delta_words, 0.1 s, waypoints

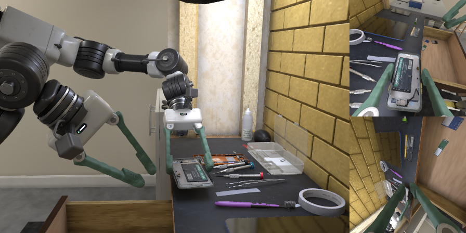R -56 214 503, 63 70 32, -67 71 -22, 13. L 37 285 711, 11 65 -75, -99 0 -14, 82. Camera 333, 0 22 97, 100 0 0

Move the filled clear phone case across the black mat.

R right 0 tipaway 0 L right 13 up 21 away 96 tipnear 1 ccw 27 close 8
